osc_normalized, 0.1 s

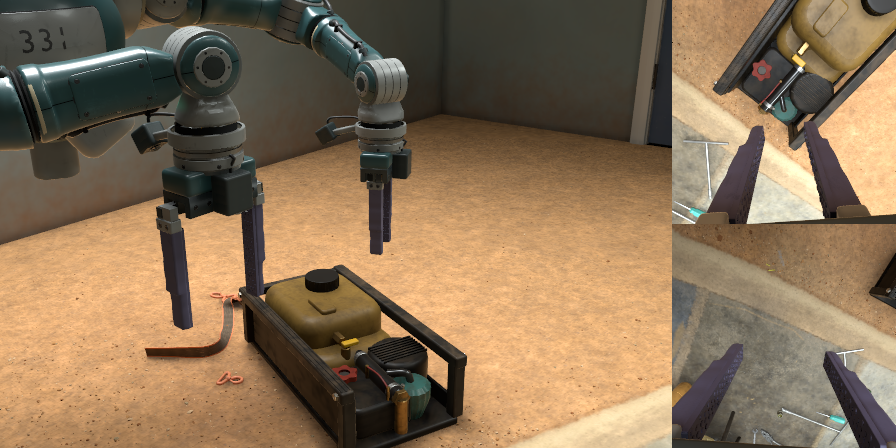R 348 21 376, 0 0 -100, 0 100 0, 80. L 253 395 299, 0 0 -100, -42 91 0, 39. Camera 869 -386 694, -63 70 -35, 75 66 -2

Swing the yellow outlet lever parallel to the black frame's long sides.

[0.000, 0.000, 0.000, 0.000, 0.000, 0.000, -1.00, -0.070, 0.022, -0.113, 0.000, 0.000, 0.148, 0.41]
